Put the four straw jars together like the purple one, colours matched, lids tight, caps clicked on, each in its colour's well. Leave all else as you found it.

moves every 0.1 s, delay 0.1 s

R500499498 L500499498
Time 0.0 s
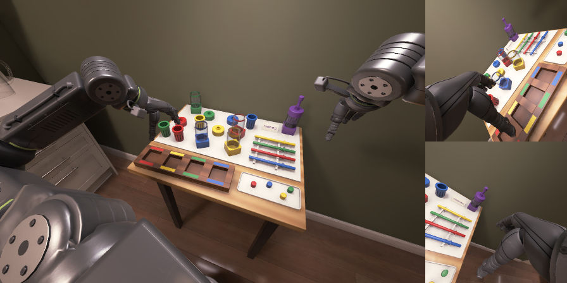C543 R577566332500600500560500580081t513490603i518589604m503590605r489590602l476588586e596515244 L464578344500600500440500420081t513510603i518411604m503410605r489410602l476412586e390564292 E537543

R500498498 L500498498
R500494498e500495501 L500494499e500494501
R500488499e500489501 L500488499e500488501
R500481499e500482501 L500481499e500480500
R500475498e500476501 L500474498e500475501
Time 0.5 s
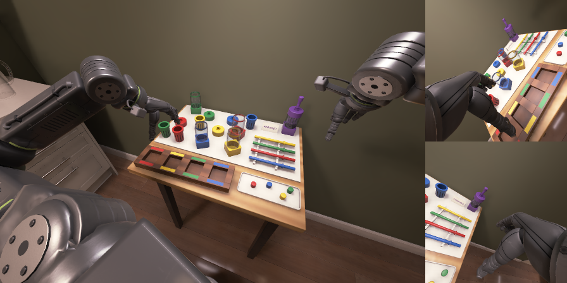C543 R577566332500600500560500580081t513490603i518589604m503590605r489590602l476588586e596514244 L464578344500600500440500420081t513510603i518411604m503410605r489410602l476412586e390564292 E537543

R500468498e499472500 L500468498e501471502
R501465498e499470500 L501465498e501470503
R501465498e499470500 L501465498e501469503
R500468499e499471501 L500467499e501470502
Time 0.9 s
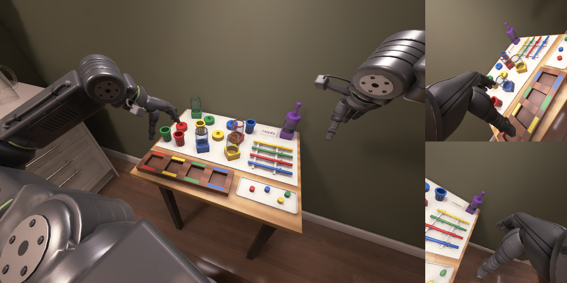C543 R577565332500600500560500580081t513490603i518589604m503590605r489590602l476588586e595515244 L464577344500600500440500420081t513510603i518411604m503410605r489410602l476412586e391564292 E537543

R500469499e499471501 L500469499e500470501
R500471499e500472501 L500471499e500471500
R500470498e500471501 L500471498e500471500
R500470498e500471501 L500470498e500470500
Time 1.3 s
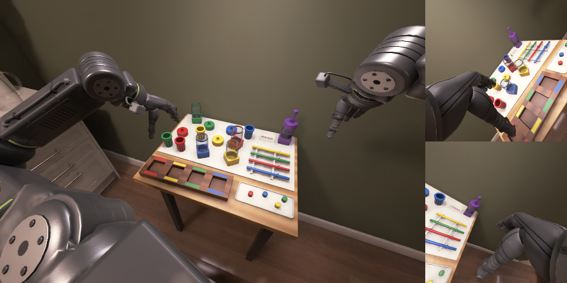C543 R577564332500600500560500580081t513490603i518589604m503590605r489590602l476588586e595513244 L464576344500600500440500420081t513510603i518411604m503410605r489410602l476412586e391563293 E537543

R500469498e500470500 L500469498e500470501
R501469498e500470501 L500468498e500469501
R501469498e500470501 L501468498e500469501
R501469498e500470501 L501469498e500469501
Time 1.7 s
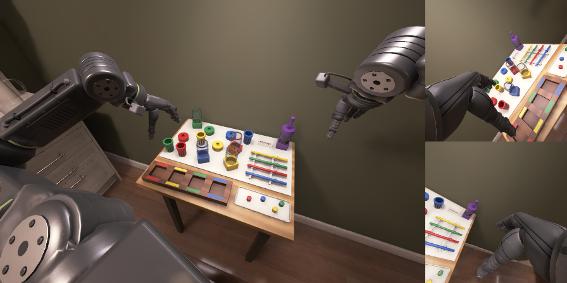C543 R577564332500600500560500580081t513490603i518589604m503590605r489590602l476588586e595515244 L464576344500600500440500420081t513510603i518411604m503410605r489410602l476412586e391564292 E537543

R500470498e500470501 L501470498e500470500
R500468498e499469501 L500468498e500469501
R500470498e499470501 L500469498e500470500
R500469498e499471501 L500469499e500470501
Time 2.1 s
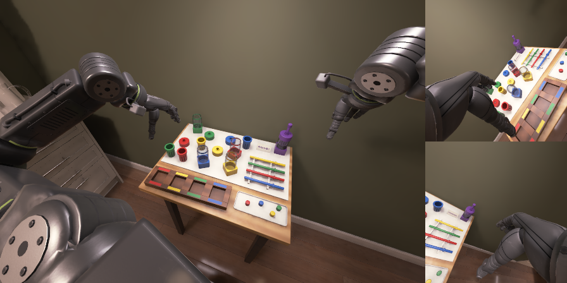C543 R577565332500600500560500580081t513490603i518589604m503590605r489590602l476588586e595515244 L464576344500600500440500420081t513510603i518411604m503410605r489410602l476412586e391564292 E537543

R500471498e500472501 L500471499e500471501
R500471498e500472501 L500471499e500471500
R500474498e500472502 L500473498e500471499
R500478498e500474502 L500478498e499473497
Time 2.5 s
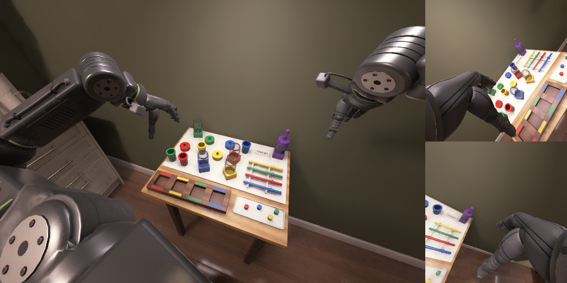C543 R577565332500600500560500580081t513490603i518589604m503590605r489590602l476588586e595515244 L464576344500600500440500420081t513510603i518411604m503410605r489410602l476412586e391564292 E537543

R500484498e500481502 L500484498e499480498
hold
hold
hold
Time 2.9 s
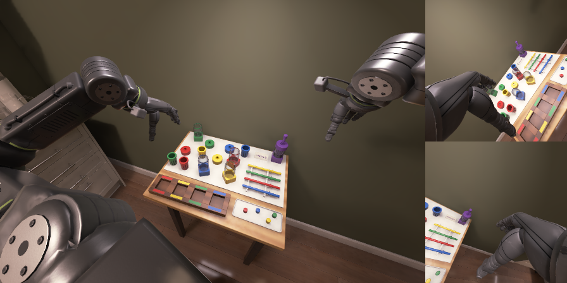C543 R577566332500600500560500580081t513490603i518589604m503590605r489590602l476588586e596515244 L464578344500600500440500420081t513510603i518411604m503410605r489410602l476412586e390564292 E537543

hold
B501501501
B503504508
B507509519
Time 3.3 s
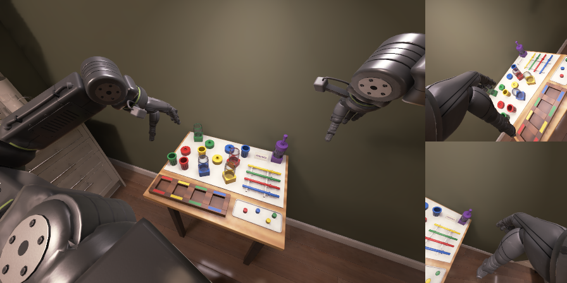C543 R577566332500600500560500580081t513490603i518589604m503590605r489590602l476588586e596515244 L464578344500600500440500420081t513510603i518411604m503410605r489410602l476412586e390564292 E537543

B512516532
B517522544
B521528554
B524533563
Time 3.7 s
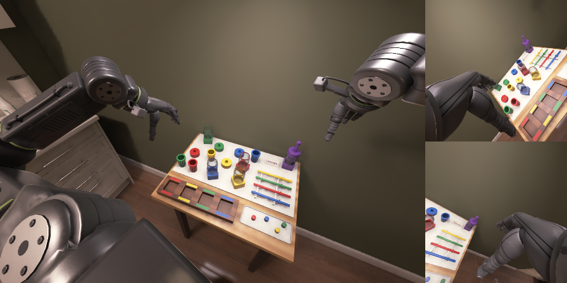C543 R577566333500600500560500580081t513490603i518589604m503590605r489590602l476588586e594515249 L464577345500600500440500420081t513510603i518411604m503410605r489410602l476412586e388564293 E537543

B527537570
L498499498 B528540576
B529541580
B529542581
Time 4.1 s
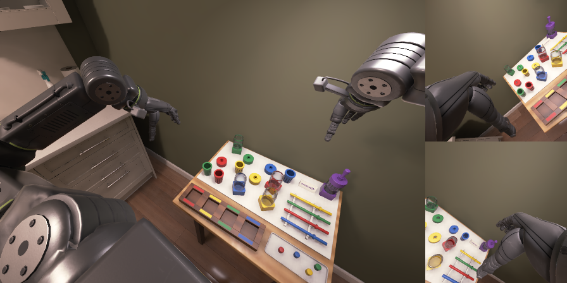C543 R577566332500600500560500580081t513490603i518589604m503590605r489590602l476588586e595515244 L464578344500600500440500420081t513510603i518411604m503410605r489410602l476412586e390564291 E537543

B530542581
R500499498 B529541578
B527538574
B524535567
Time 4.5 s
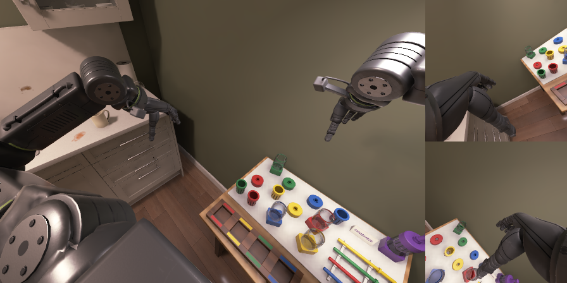C543 R577566332500600500560500580081t513490603i518589604m503590605r489590602l476588586e595515243 L464578344500600500440500420081t513510603i518411604m503410605r489410602l476412586e390565291 E537543

B522530559
B519525549
B515519538
B510513526
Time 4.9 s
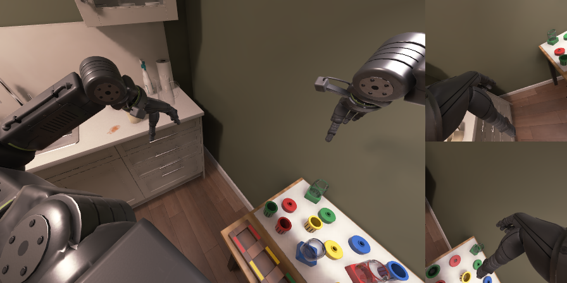C543 R577566331500600500560500580081t513490603i518589604m503590605r489590602l476588586e596515242 L464578343500600499440500420081t513510603i518411604m503410605r489410602l476412586e391564290 E537543

B505507514
hold
hold
hold
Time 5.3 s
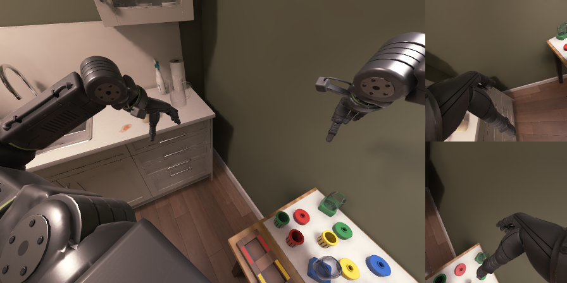C543 R577566331500600500560500580081t513490603i518589604m503590605r489590602l476588586e596515242 L465578343500600500440500420081t513510603i518411604m503410605r489410602l476412586e391564291 E537543

hold
hold
hold
hold
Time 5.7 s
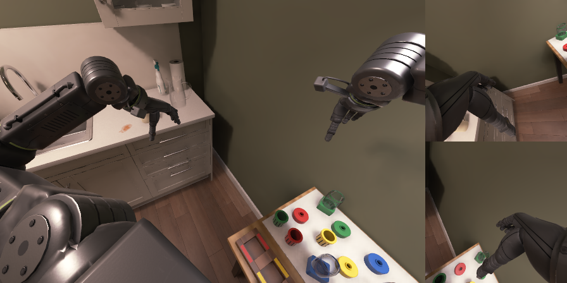C543 R577566332500600500560500580081t513490603i518589604m503590605r489590602l476588586e595515244 L464578344500600500440500420081t513510603i518411604m503410605r489410602l476412586e390564292 E537543

hold
hold
E490503
E465511
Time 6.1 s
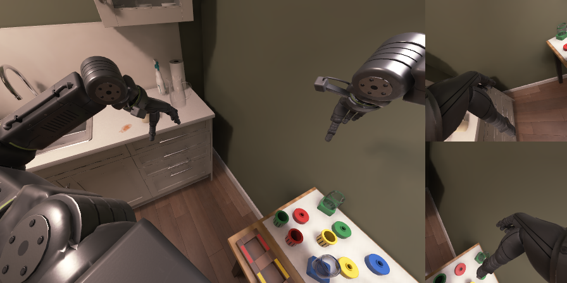C543 R577566332500600500560500580081t513490603i518589604m503590605r489590602l476588586e596515244 L464578344500600500440500420081t513510603i518411604m503410605r489410602l476412586e390564292 E537543

E431522
E401531
E386536
L501499498 E390534
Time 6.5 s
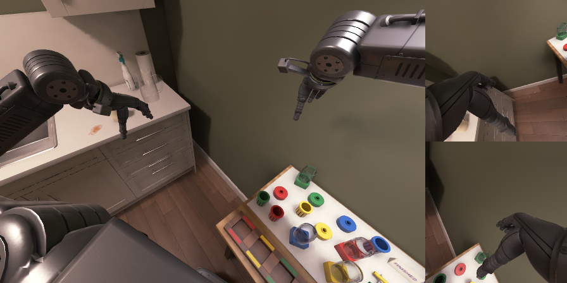C547 R553565347500600500541500591081t513490603i518589604m503590605r489590602l476588586e590514265 L440576334500600500459500409081t513510603i518411604m503410605r489410602l476412586e379563267 E524547

E415527
E449516
hold
hold
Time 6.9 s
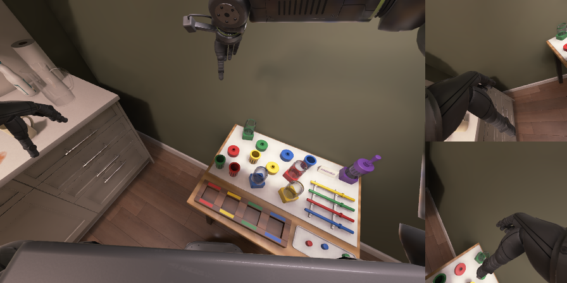C554 R503562360500600500502500600081t513490603i518589604m503590605r489590602l476588586e569511298 L404574304500600500498500400081t513510603i518411604m503410605r489410602l476412586e374561219 E502555

hold
hold
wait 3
Rr500496501
Ri501500500m501500500r500476499l501487505
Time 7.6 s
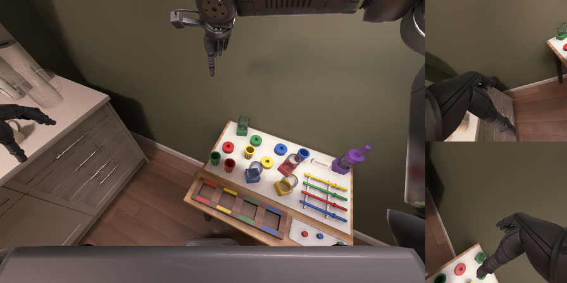C555 R499562360500600500500500600081t513490603i518589604m503590605r489590602l476588586e567511300 L402574302500600500500500400081t513510603i518411604m503410605r489410602l476412586e374560216 E500555

Ri502500500r501449481l504461502
Rm502500500r502449459l506446482
Rr503469456l505458462
Rl503482463
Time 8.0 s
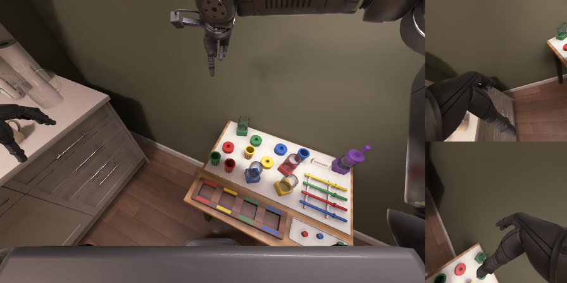C555 R499562360500600500500500600081t513490603i519589604m504590605r490542586l479551588e567511300 L402574302500600500500500400081t513510603i518411604m503410605r489410602l476412586e375560216 E500555

Rr500500489
Rr500500496l500501495
R504505500t500504501i500493501m500496500l500500497 L501502501500502500500
R510518505500498500500i500492501m500495500 L501508507500505500500e499502506
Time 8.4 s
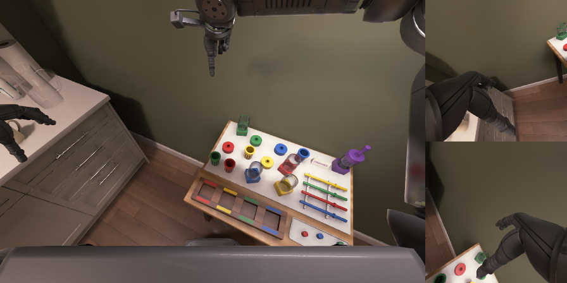C555 R499562360500600500500500600081t513489603i520589604m505590605r492534557l482533552e567511300 L402574302500600500500500400081t513510603i518411604m503410605r489410602l476412586e375560216 E500555

R518533511500497500500t500504501m500495500 L501517516500510500500e498504511
R525548517500495500500t500505500m500495500 L502526526500516500500e497506518
R530556520500494500500t500509502i500497501 L502530531500519500500e496505520
R532562522500493500500t500501500i501500500m500499500 L502528529500517500500e497506521
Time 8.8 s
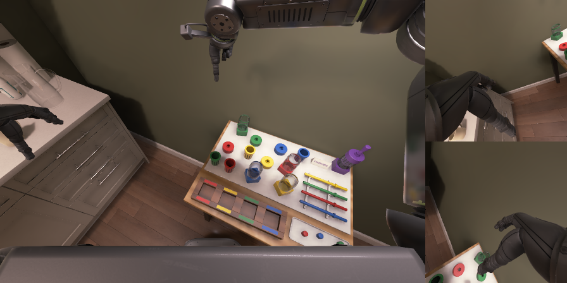C555 R503570363500600500497500600076t513494604i520581605m505584605r492534555l482533550e570515302 L402578306500600499492499400081t513510603i518411604m503410605r489410602l476412586e374561219 E500555

R533564522500493500500t500507501i500497500m500496500 L501521521501513501500
R533564521501492501500t500519500i500491500m500490500r500500498l501501498 L501512511501508501500
R534564520501492501500t499500500i500501500m500499500r500501500l501500500
R534564520501491500500t500494499i500504500r500500501e513540506 L501502500
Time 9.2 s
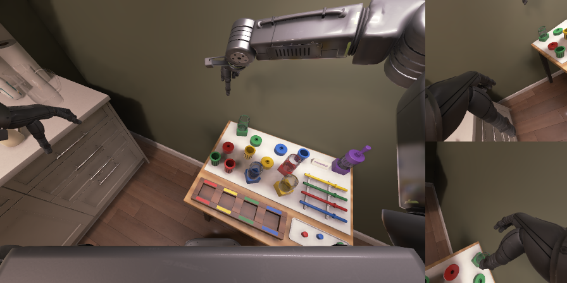C555 R513590370500600499489501599062t513503606i520577606m505579605r492534555l482533549e576526305 L402586313500600499476499403081t513510603i518411604m503410605r489410602l476412586e373563223 E500555

R534565521500491500500r500500501l500500501e507538506
R534565522500491500500
R534565523501492500500
R534564522501492500500 L501499499
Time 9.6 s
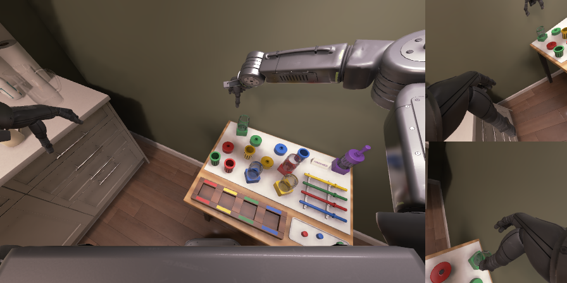C555 R523610377500600499480501598070t513498605i520581606m505581605r492534556l482533550e580538307 L402586314500600500475500403081t513510603i518411604m503410605r489410602l476412586e373563224 E500555

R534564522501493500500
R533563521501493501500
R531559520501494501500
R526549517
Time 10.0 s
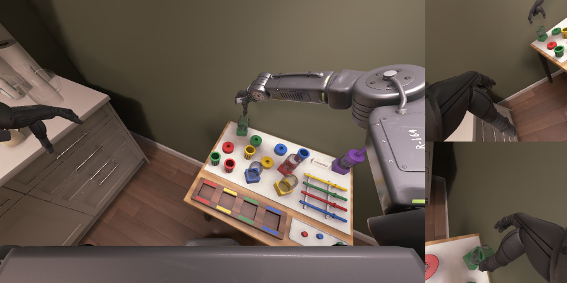C555 R533630384500600499472501596071t513498605i520581606m505581605r492534555l482533550e580553308 L402586314500600500475500403081t513510603i518411604m503410605r489410602l476412586e373563224 E500555

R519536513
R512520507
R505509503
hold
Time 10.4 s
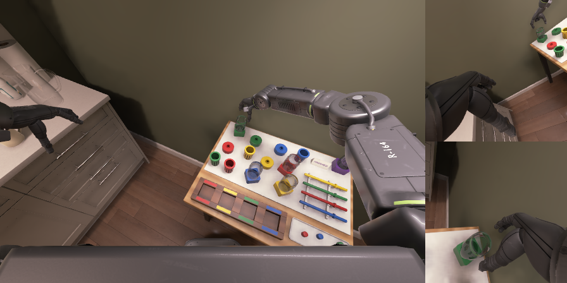C555 R539643389499600499468500595071t513498605i520581606m505581605r492534555l482533550e576565307 L402586314500600500475500403081t513510603i518411604m503410605r489410602l476412586e373563223 E500555

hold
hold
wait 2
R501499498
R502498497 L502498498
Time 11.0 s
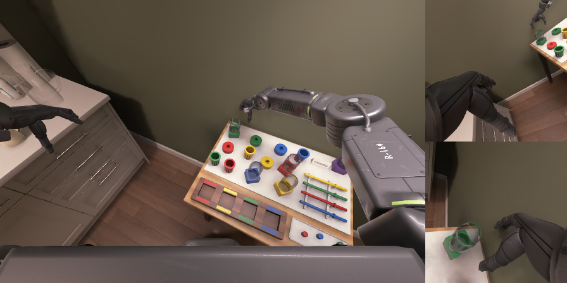C555 R540644390499600500468500595071t513498605i520581606m505581605r492534555l482533550e576566307 L402586314500600500475499403081t513510603i518411604m503410605r489410602l476412586e373563224 E500555

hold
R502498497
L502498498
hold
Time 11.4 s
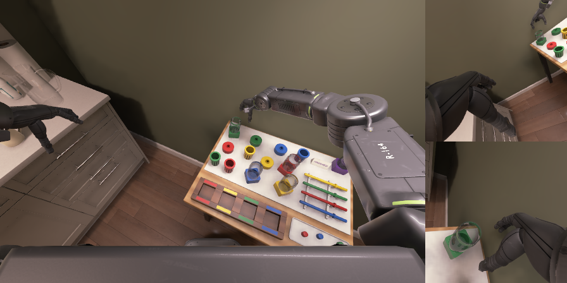C555 R540644390499600500468500595071t513498605i520581606m505581605r492534555l482533550e576566307 L402586314500600500475500403081t513510603i518411604m503410605r489410602l476412586e373563224 E500555

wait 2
R487499494500493500500e494499503
R475500491500488500500
R467500488500485500500
R469500489500486500500
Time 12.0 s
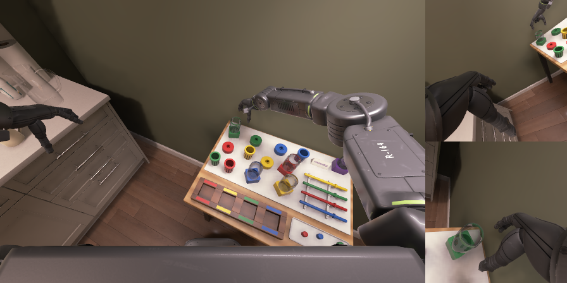C555 R537644389500600500464500593071t513498605i520581606m505581605r492534555l482533550e575565308 L402586314500600500475500403081t513510603i518411604m503410605r489410602l476412586e373563224 E500555

R478499492
hold
R496499497
hold
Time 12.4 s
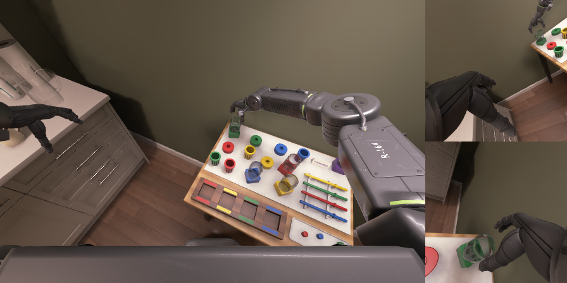C555 R529644386500600500453500588071t513498605i520581606m505581605r492534555l482533550e573566308 L402586314500600500475500403081t513510603i518411604m503410605r489410602l476412586e373563224 E500555

hold
hold
R501508498t500502500i500499500m500497500
R501517498501499499500t500504500i500496500m500495500
R501524498m500495500
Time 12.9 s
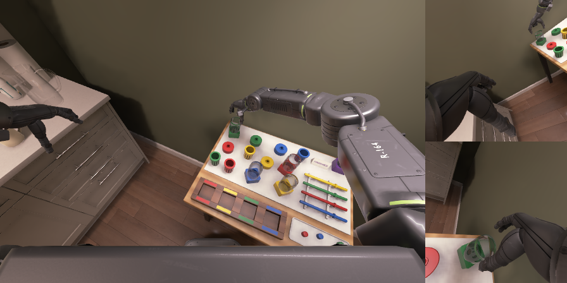C555 R529644386500600500452500588070t513498605i520581606m505581605r492534555l482533550e573566308 L402586314500600500475500403081t513510603i518411604m503410605r489410602l476412586e373563224 E500555

R501525498t500504500i500497500m500495500
R501522498t500504500i500497500m500495500
R501517498t500504500i500496500m500495500
R501511498t500504500m500495500
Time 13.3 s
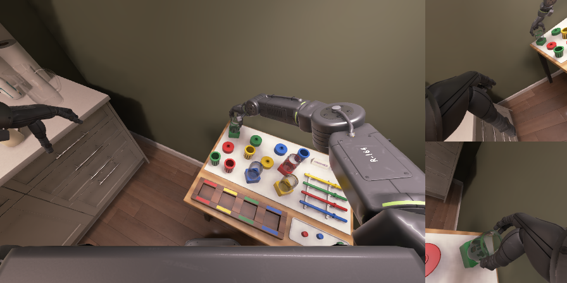C555 R529652386500600500452500588060t513503605i520577606m505574605r492534555l482533550e570572307 L402586314500600500475500403081t513510603i518411604m503410605r489410602l476412586e373563224 E500555

Rt500504500i500497500m500495500
Rt500504500i500496500m500495500
Rt500499500m500501500
Ri500496500m500501500
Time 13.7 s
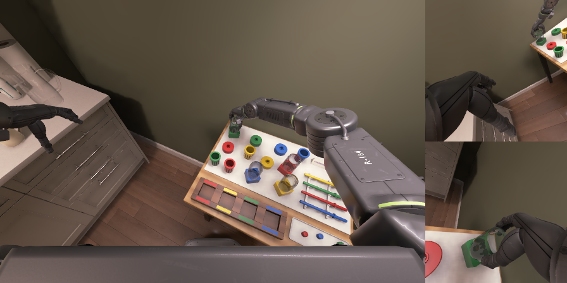C555 R529655386501600500452500588053t513506605i520573606m505570605r492534555l482533550e568575307 L402586314500600500475500403081t513510603i518411604m503410605r489410602l476412586e373563224 E500555

Ri500496500
Ri500496500
Rt500513500i500495500m500493499r500500499
Rt501529496i499489498m500487497r500500497l500500498
Rt503540490i498483497m500482495
R501497498i498482496l501500498
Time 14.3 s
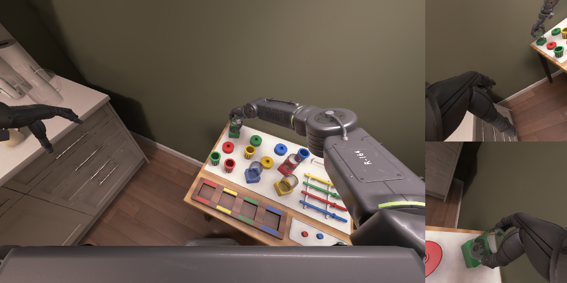C555 R529655386501600500452500588049t513507605i520569606m505569605r492534555l482533549e568575307 L402586314500600500475500403081t513510603i518411604m503410605r489410602l476412586e373563224 E500555

R500486498500497500500t503538490i498479496m499480495r500500498l501500498
R501472496500494500500r500500498
R501455489500486500500r500500498l500500498e529472500
R503445479500478501500t503538489r500500498l500500498e540467497
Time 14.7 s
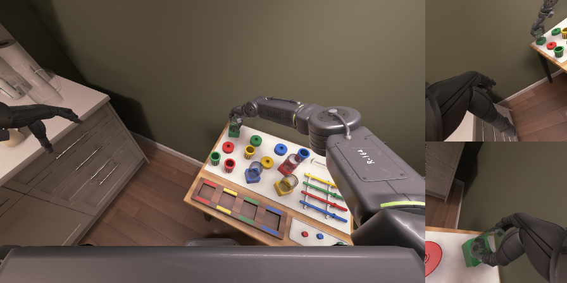C555 R529652386501600500450500586047t513508605i520568605m504568605r492534552l483533547e570573307 L402586314500600500475499403081t513510603i518411604m503410605r489410602l476412586e373563223 E500555

R504444464500472501500e549468491
R505450450500468501500r500500498l500500498
R505461438500467500500
R505471431500467500500
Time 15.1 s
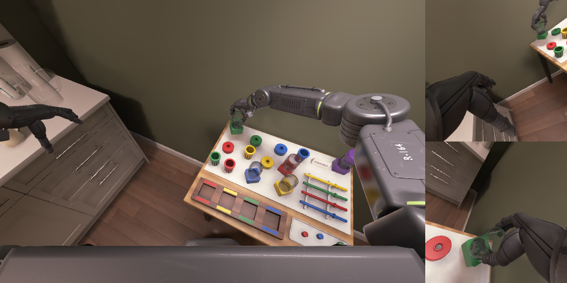C555 R529636378500600501430500571047t513508605i520568605m504568605r492534550l482533545e584563305 L402586314500600500475500403081t513510603i518411604m503410605r489410602l476412586e373563223 E500555

R505477427499468500500m501481494r500501499l500501499e545492472
R506481426499470501500e541493471
R506482425499472501500e537492471
R506482425499474501500e534491471
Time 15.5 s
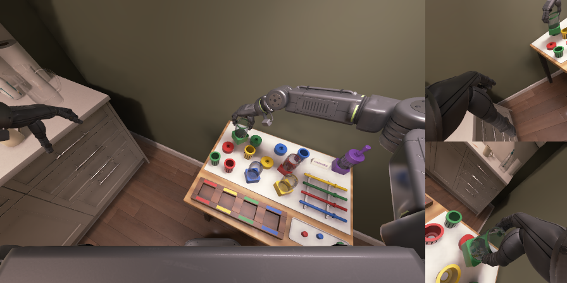C555 R531629357501600502410500544047t513508605i520568605m505568605r492534548l482534543e599559296 L402586314500600500475499403081t513510603i518411604m503410605r489410602l476412586e373563224 E500555

R506483425499475500500r499501499l500501499
R506483425499475500500
R506483425499476500500
R505483425499476500500
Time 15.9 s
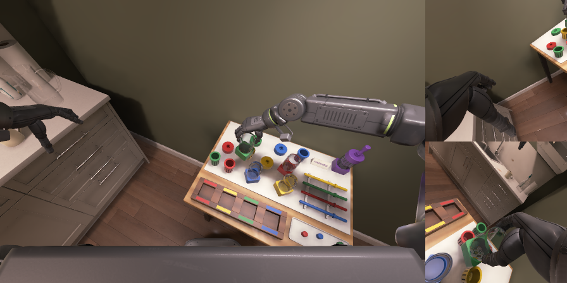C555 R532624337500600502402500521047t513508605i520568605m505568605r492535548l482535543e610556287 L402586314500600499475499403081t513510603i518411604m503410605r489410602l476412586e373563224 E500555

R505483425499475500500e522493471
R505485425499475500500e519495472
R506492426498474500500e516497475
R506502427498474500500e513501478
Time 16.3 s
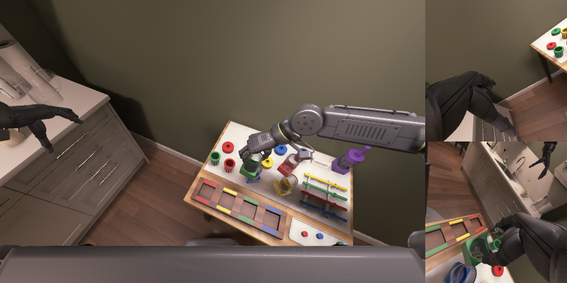C555 R534618312500600502400500492047t513508605i520568605m505568605r491535547l482535542e618554278 L402586314500600500475499403081t513510603i518411604m503410605r489410602l476412586e373563224 E500555

R505520436499478500500
R504538447499484500500
R503555463499495500500
R502563477499506501500
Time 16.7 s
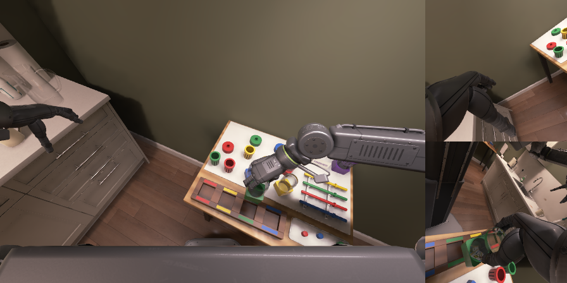C555 R536622292500600502405500469047t513508605i520568605m505568605r491535547l482535542e621556272 L402586314500600500475500403081t513510603i518411604m503410605r489410602l476412586e373563224 E500555

R501559488499513501500
R500548494500515500500
R500531497500511500500
hold
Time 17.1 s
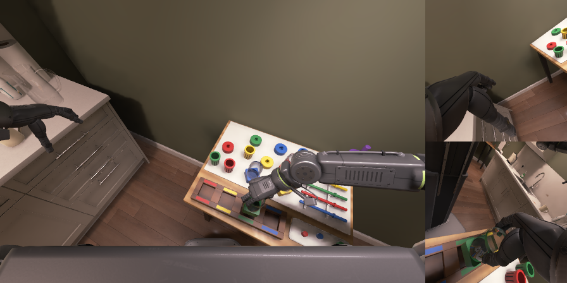C555 R536641287499600500403500477047t513508605i520568605m505568605r491535547l482535542e620564271 L402586314500600500475499403081t513510603i518411604m503410605r489410602l476412586e373563224 E500555

hold
hold
R501500499
hold
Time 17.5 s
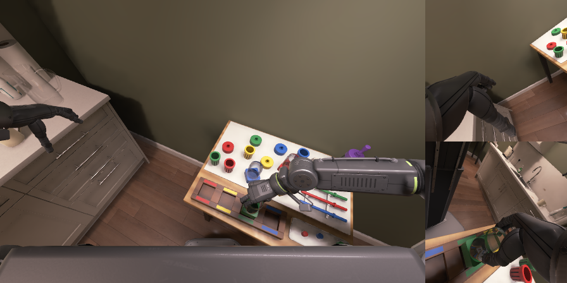C555 R536645287500600500402500482047t513508605i520568605m505568605r491535547l482535542e620565271 L402586314500600500475500403081t513510603i518411604m503410605r489410602l476412586e373563224 E500555

R501500499
R500504499501500500500
R499508500501499500500
R499514500e494505508
R500518500501499500500e493506509
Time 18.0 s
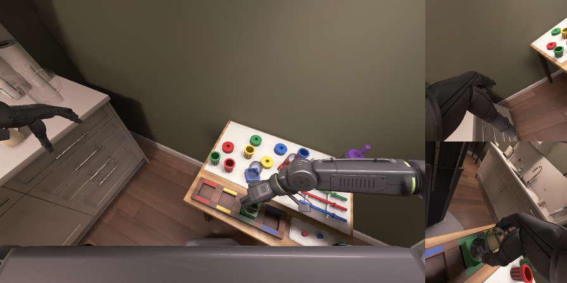C555 R536646287500600501402500482047t513508605i520568605m505568605r491535547l482535542e619566272 L402586314500600500475500403081t513510603i518411604m503410605r489410602l476412586e373563224 E500555

R500521499
R501521499
R500515498
R501508499
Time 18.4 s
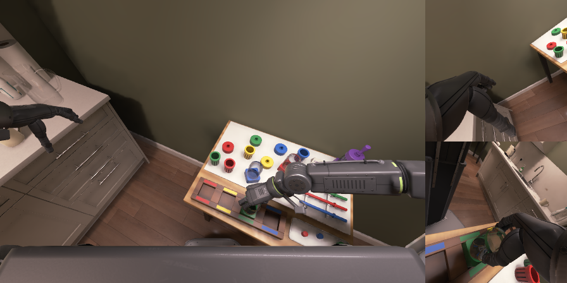C555 R536653287500600501402500481047t513508605i520568605m505568605r491535547l482535542e618568274 L402586314500600500475499403081t513510603i518411604m503410605r489410602l476412586e373563224 E500555

hold
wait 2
R501500499500499500500t502520497i499489499m500490498
Rt500501500i500499500m500499500
Rt500499500i500501500m500501500
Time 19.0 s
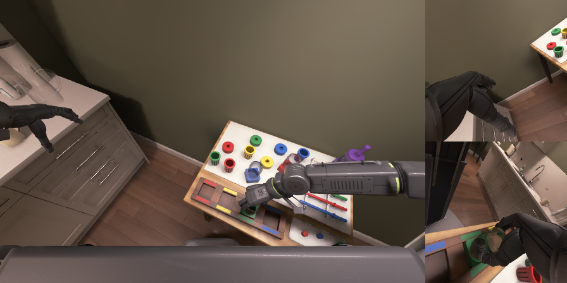C555 R536654287500600502402500481048t513508605i520568605m505568605r491535547l482535542e617569275 L402586314500600500475500403081t513510603i518411604m503410605r489410602l476412586e373563224 E500555

Rt500499500i500502500m500502500
Rt500499500i500502500m500502500
R500499499t500498500i500503500m500503500
R500490499t500493499i500508500m500508500r500499503l500499503
R501480499t500491499i500512500m500512500
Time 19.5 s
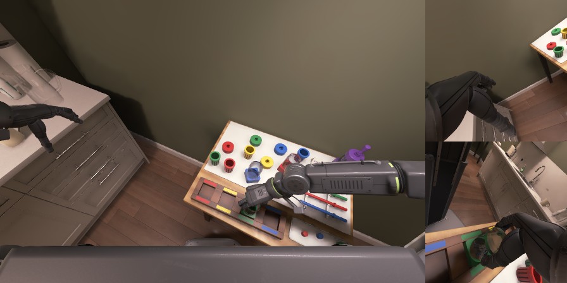C555 R536654287500600502402500480054t513504605i520571605m505571605r491535547l482535542e617569275 L402586314500600500475499403081t513510603i518411604m503410605r489410602l476412586e373563224 E500555

R503467500500501500500t500493500i500508500m500508500r501498504l501498505
R507460503t500497501r500499505l500499502
R520461510r500500504
R535469518499501500500t500501500l500500501
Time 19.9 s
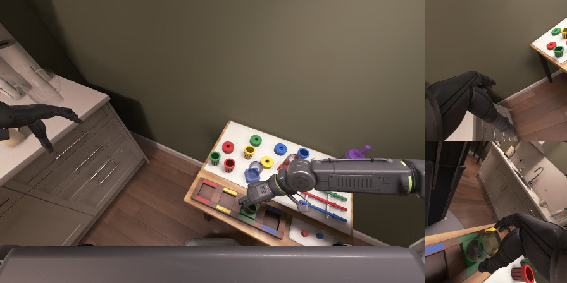C555 R537646287500600502402500481073t513496604i520581606m505581605r492533552l482533547e620565272 L402586314500600500475499403081t513510603i518411604m503410605r489410602l476412586e373563224 E500555

R547483525499502500500r500500502
R555496529
R558506531499502500500r500500501l501500501
R559510531l500500501
